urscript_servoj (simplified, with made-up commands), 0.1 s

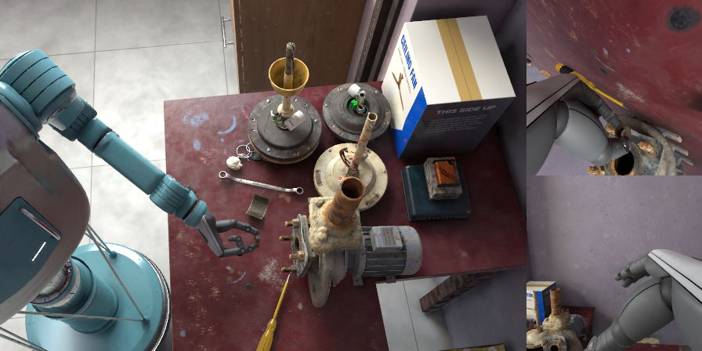R joints 59 46 -26 119 -86 57 -142, 425 -83 555, -12 79 -60, 81 43 40, 96, tips 15 -12 123, 21 106 124, 4 106 125. L joints -25 10 5 105 -6 -14 -87, 381 372 75, 72 67 -19, -53 70 47, 6, tips 15 -32 123, 15 -62 124, 6 -44 63. Torso joints 397. Camera 633 92 1256, -26 32 -91, 78 63 0
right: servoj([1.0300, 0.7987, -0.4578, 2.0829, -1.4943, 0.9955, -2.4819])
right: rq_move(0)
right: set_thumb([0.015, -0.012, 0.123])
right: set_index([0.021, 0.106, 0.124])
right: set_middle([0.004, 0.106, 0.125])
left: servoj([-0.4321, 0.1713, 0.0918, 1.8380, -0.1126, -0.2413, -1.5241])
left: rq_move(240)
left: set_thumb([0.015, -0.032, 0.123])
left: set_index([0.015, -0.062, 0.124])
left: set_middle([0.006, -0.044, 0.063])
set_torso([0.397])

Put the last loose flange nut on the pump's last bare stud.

left: servoj([-0.4215, 0.1694, 0.0975, 1.8007, -0.1380, -0.1827, -1.5395])
left: rq_move(255)
left: set_thumb([0.018, -0.045, 0.119])
left: set_index([0.017, -0.049, 0.120])
